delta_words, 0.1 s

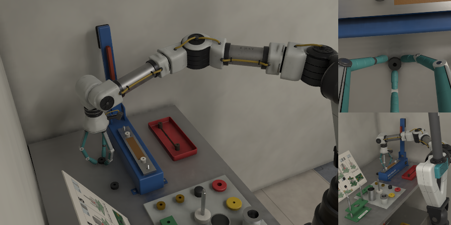R -251 903 1011, 0 100 0, -15 0 -99, 31, tips 0 -23 199, 18 11 200, -19 11 199. Base. Camera 918, -1 57 82, 100 1 0

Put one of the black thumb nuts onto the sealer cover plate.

R close 8t500504500i495497500m504498500 B500500500
